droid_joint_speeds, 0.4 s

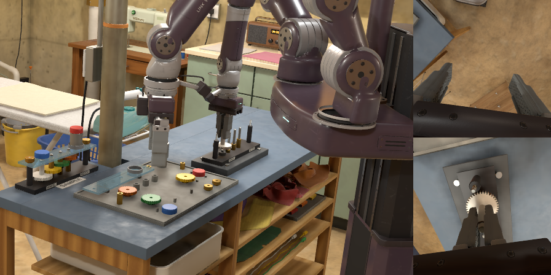R joints 70 52 16 104 0 9 58, 184 -525 105, 0 1 -100, 79 -61 -1, 13. L joints 1 24 19 101 0 35 -1, 445 193 275, 0 0 -100, 0 100 0, 94. Torso joints 893. Base. Camera 551 1513 712, -15 -95 -29, -99 13 8

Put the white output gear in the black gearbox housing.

[0.00, 0.00, 0.01, 0.00, 0.00, -0.01, 0.00, 1.00, 0.00, 0.00, 0.00, 0.00, 0.00, 0.00, 0.00, 0.00, 0.000, 0.000, 0.000, 0.000]
